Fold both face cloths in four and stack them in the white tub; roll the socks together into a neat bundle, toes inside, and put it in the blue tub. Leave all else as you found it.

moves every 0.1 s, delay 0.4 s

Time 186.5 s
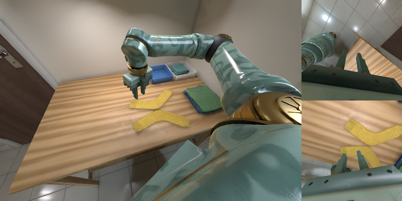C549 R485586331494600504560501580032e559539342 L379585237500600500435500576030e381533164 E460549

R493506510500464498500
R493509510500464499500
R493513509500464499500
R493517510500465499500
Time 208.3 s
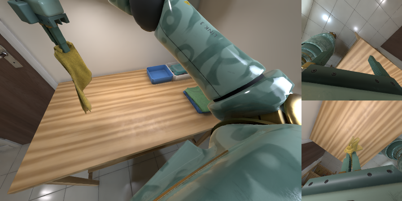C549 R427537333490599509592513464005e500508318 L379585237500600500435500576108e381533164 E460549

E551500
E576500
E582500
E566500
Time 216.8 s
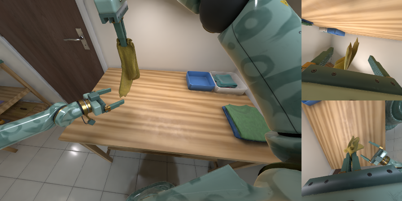C549 R474537344507599513489513401005e532506309 L457595336567526569428500570108e376560243 E483549

hold
R500499500
hold
hold
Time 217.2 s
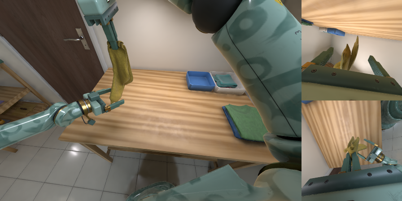C549 R468537338507599513489513401005e529506307 L457595336567526569428500570108e376560244 E483549

hold
hold
hold
hold
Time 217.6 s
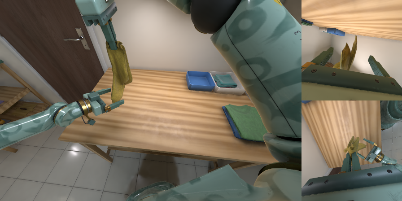C549 R468537338507599512489513401005e528506307 L457595336567526569428500570108e376560243 E483549

hold
hold
hold
hold
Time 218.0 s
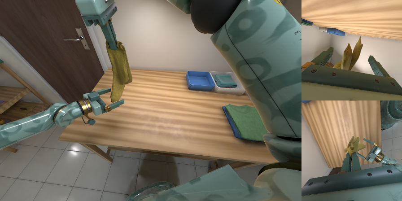C549 R468537338507599512489513401005e528506307 L457595336567526569428500570108e376560243 E483549

hold
hold
hold
hold
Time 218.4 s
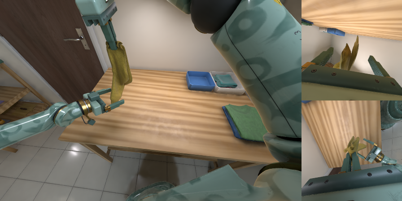C549 R468537338507599512489513401005e528506307 L457595336567526569428500570108e376560243 E483549

hold
hold
hold
hold
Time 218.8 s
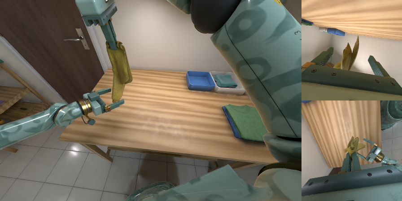C549 R468537338507599512489513401005e528506307 L457595336567526569428500570108e376560243 E483549

hold
hold
hold
L500500499500500500460
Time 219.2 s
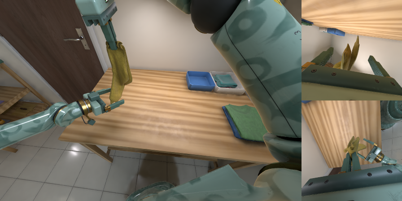C549 R468537338507599512489513401005e528506307 L457595336567526569428500570108e376560243 E483549

L500500499500500500460
L501499499500500500460
L501499500500500500460
L500499500500500500460
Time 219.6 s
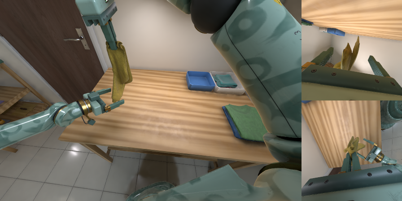C549 R468537338507599512489513401005e528506307 L457595336567526569428500570090e376560243 E483549

L500500500500500500472
hold
hold
L500499499
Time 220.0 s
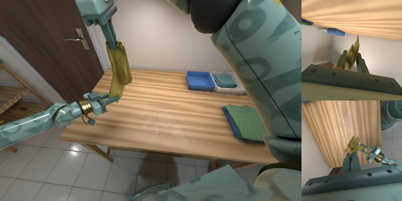C549 R468537338507599512489513401005e528506307 L457595336567526569428501570010e376560243 E483549

hold
hold
hold
hold
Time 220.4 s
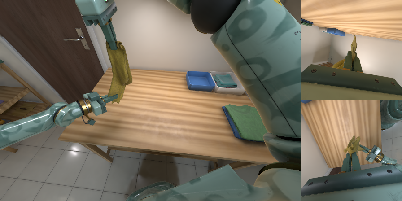C549 R468537338507599512489513401005e528506307 L457595336567526569428501570004e376560243 E483549

hold
hold
hold
R499500500500498501500 L501499500494498494500
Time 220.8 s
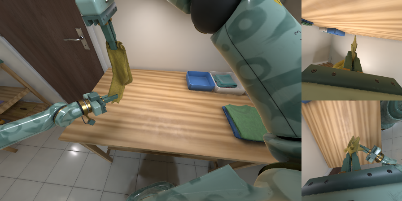C549 R468537338507599512489513401005e528506307 L457595336567526569428501570004e376560243 E483549

R498500500501495501500 L501499500486495486500
R497501500502492502500 L500500499477491476500
R496501501502490503500 L500500499469488468500
R496501501502489503500 L500499499466487464500e500498501
R496501501503489503500 L501499499465487464500
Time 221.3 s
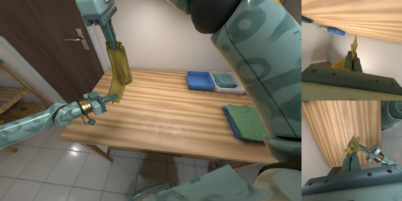C549 R468537338505599513493514401005e529506308 L457595336568526569427514566004e376559244 E483549

R496501501503490503500 L501500499465487464500
R495501501502490503500 L501500499466487464500
R495502501502490503500 L501499499468488467500e498489506
R496502500502490503500 L500500499470489469500e498479509
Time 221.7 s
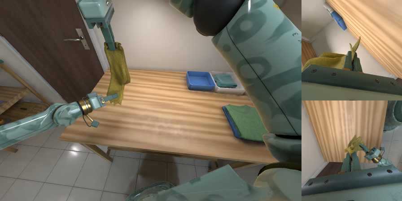C549 R466538339499598517508517402005e531508310 L457595336567526569441575530004e376561243 E483549

R496502500502490503500 L500499500469488469500
R495504500502489503500 L501500500467488466500
R495505500502489504500 L500500499465487465500
R495505500502489504500 L500500499465487464500
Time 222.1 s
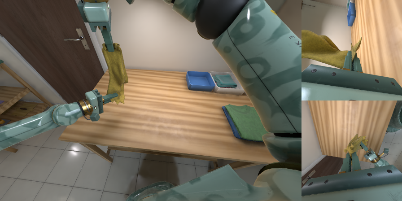C549 R464538340492598520522521405005e534510311 L457595336567525569485597480004e376558244 E483549

R497504500502489504500 L500499500465487464500
R497504499502489503500 L500500499465487464500
R499505499502489503500 L500499499465487465500
R500506499502489504500 L501499499465487465500
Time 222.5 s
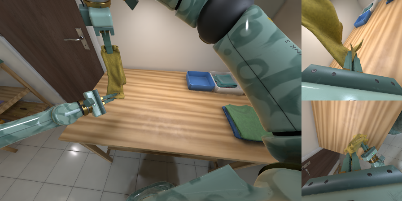C549 R462540340484597521534525409005e536513313 L457595336567525570532574442004e376558244 E483549

R500506499501489504500 L501499500465487464500
R500507499501489504500e509514506 L500500500465487464500
R499507499501489504500e507517506 L500500500465487465500
R500507499501490504500e508515505 L500499499465487465500
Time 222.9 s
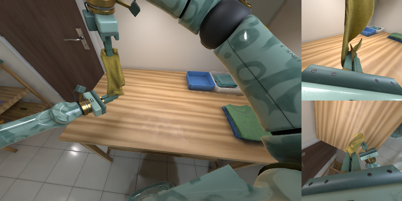C549 R461543340475595521548531418005e541518316 L457595336567526569572500431004e376558244 E483549

R500507499501491504500 L501499499465487464500
R500506498501493503500 L500499499465487464500
R500507498500496503500 L500500499465487465500
R500507499500499503500 L500500500465487465500
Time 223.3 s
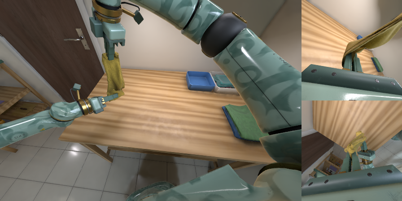C549 R460547340467593517559535427005e544525319 L457595336567526569564432464004e376558244 E483549

R501508500500500503500 L501500500465487464500
R501508500500500503500 L500499500465487464500
R501508500500500503500 L500499499465487464500
R501508500501501503500 L500500499465487464500
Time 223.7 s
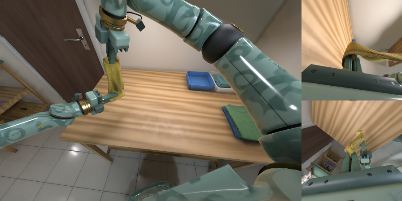C549 R460550340461591516561538431005e547529320 L457595336567527569519404518004e376559244 E483549

R501508500 L500500499465487464500
R501508499500500502500 L500500500465487465500
R501508499500500503500 L500499500465487465500
R501508500500500503500 L500499500465487464500
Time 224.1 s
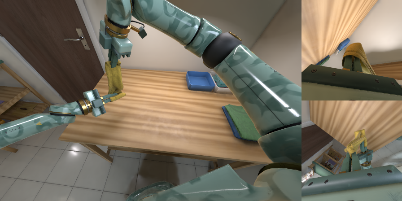C549 R460554340457589516559541430005e550534321 L457595336568526569463431562004e376559244 E483549

R504510498500500503500 L500499499465487464500
R507512493500500503500 L500500499465487464500
R511516487500500503500 L500500500465487464500
R515522482501500502500 L500499500465487464500
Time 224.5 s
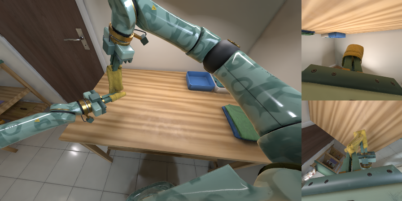C549 R461558340455588517557543430005e551537321 L457595336567526569431489572004e376559244 E483549

R516528479501500502500 L500499500466487464500
R513534478501500502500 L500499500466487464500
R508537481 L500500500469489468500
R503537486501500500500 L500500500476491475500e501511496
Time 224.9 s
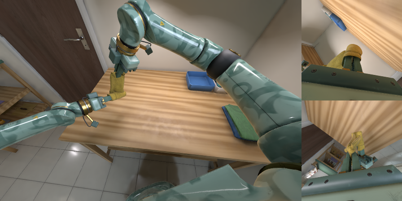C549 R464564337451585517555546430005e556544322 L457595336567526569433560543004e376560244 E483549

R499534490 L500499500485494484500
R495529493
R493524497
R493519500500500500500 L500499500500500500500
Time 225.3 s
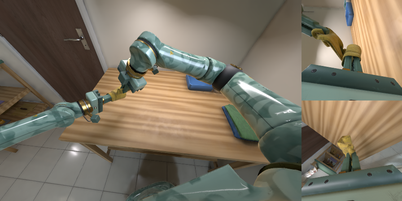C549 R469579329449584519554548431005e565555320 L457595337567525569469595495004e376561243 E483549

R493514501
R495509501
R497504500
L500498500
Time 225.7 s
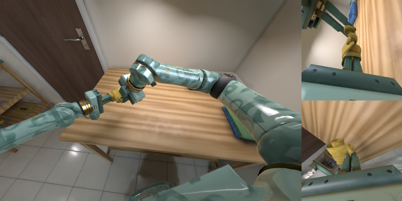C549 R466592327449584520553549431005e564564318 L457595336567526569478597486004e377564242 E483549

R500501499
R501501499
hold
hold
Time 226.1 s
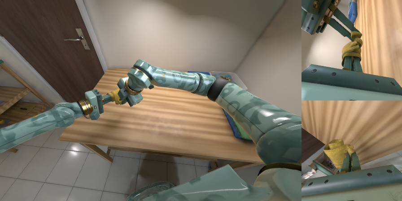C549 R464594328449584520553549431005e563565317 L457595336567526569478596485004e377563242 E483549

R500495501
R500491503
R500493502
hold
R500499500
hold
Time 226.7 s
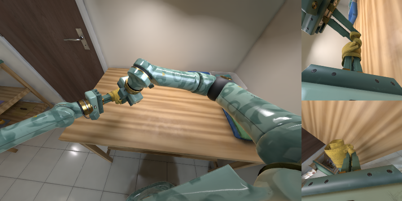C549 R464592328449584519553548431005e563564318 L457595336567525569478597486004e376563242 E483549

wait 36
R500499499500500500519
hold
hold
R500500500
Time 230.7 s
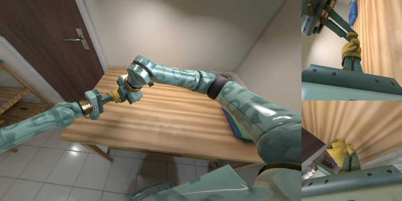C549 R464592329449584519553548431005e562564318 L457595336567525569478597486004e377563242 E483549

hold
R505495496
R513488491
R518485489
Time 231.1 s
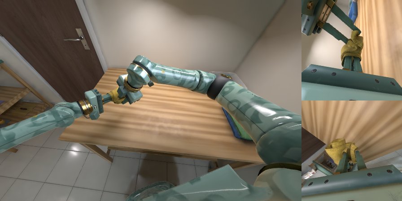C549 R464592328449584519553548431024e562564318 L457595336567525570478597486004e377563242 E483549

R518485489
R512489491
R505494496
hold
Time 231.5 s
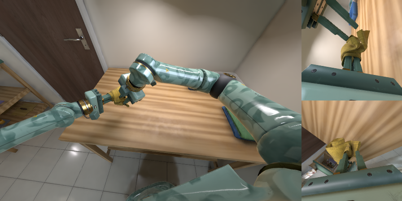C549 R468589326449584520553548431024e564563318 L457595336567525569478597486004e377563242 E483549

R500500500
hold
hold
hold
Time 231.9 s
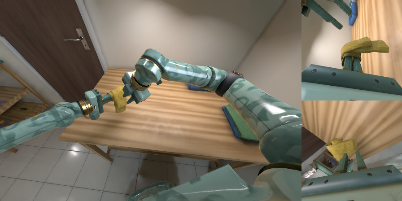C549 R472585324449584519553548431024e569560318 L457595336567525570478597486004e377563242 E483549

hold
hold
hold
hold
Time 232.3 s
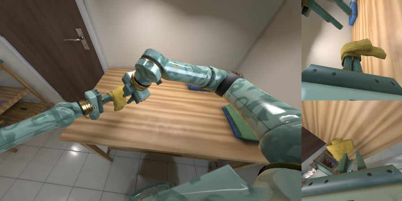C549 R472585324449584519554548431024e569560318 L457595336567525570478597486004e377563242 E483549

hold
hold
hold
hold
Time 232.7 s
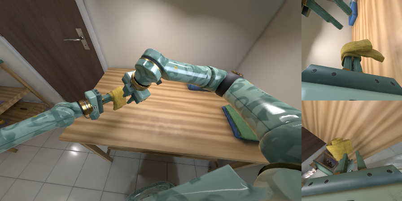C549 R472585324449584519554548431024e569560318 L457595336567525570478597486004e377563242 E483549

hold
hold
hold
hold
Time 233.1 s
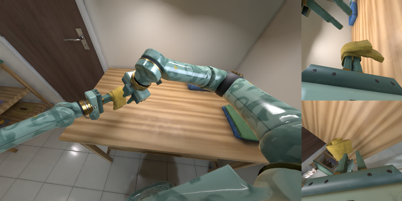C549 R472585324449584519554548431024e569560318 L457595336567525570478597486004e377563242 E483549

hold
hold
hold
hold
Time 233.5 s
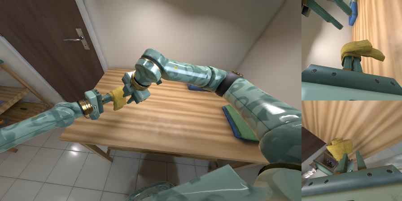C549 R472585324449584519554548431024e569560318 L457595336567525570478597486004e377563242 E483549

hold
hold
hold
hold
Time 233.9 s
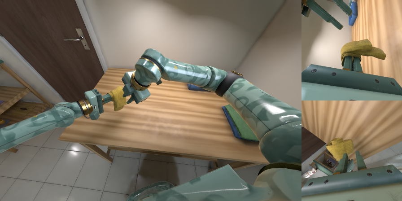C549 R472585324449584519554548431024e569560318 L457595336567525570478597486004e377563242 E483549

hold
hold
hold
hold
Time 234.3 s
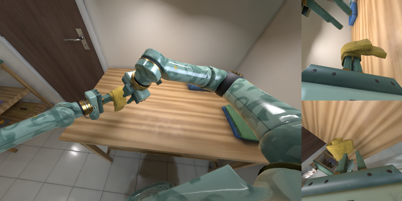C549 R472585324449584519554548431024e569560318 L457595336567525570478597486004e377563242 E483549

hold
hold
hold
hold
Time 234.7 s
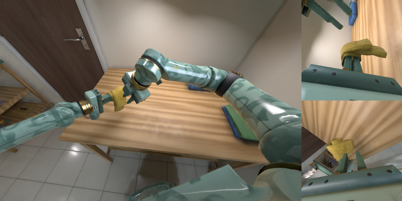C549 R472585324449584519554548431024e569560318 L457595336567525570478597486004e377563242 E483549

hold
hold
hold
hold
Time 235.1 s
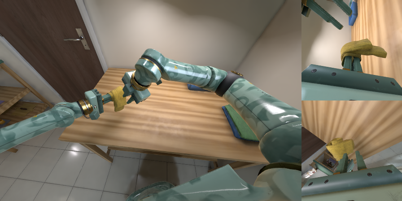C549 R472585324449584519554548431024e569560318 L457595336567525570478597486004e377563242 E483549

hold
hold
hold
hold
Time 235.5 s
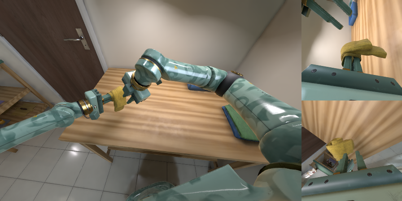C549 R472585324449584519554548431024e569560318 L457595336567525570478597486004e377563242 E483549

hold
hold
hold
R496498511494498495540
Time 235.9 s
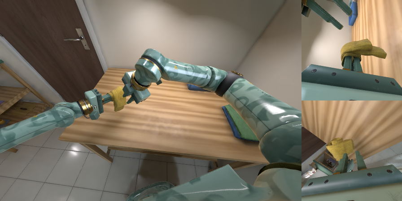C549 R472585324449584519554548431024e569560318 L457595336567525570478597486004e377563242 E483549

R491498523488496489540
R486499529485494485540
R485500530483494483540
R485502524484494484500
R485509516487495487500 L500499499
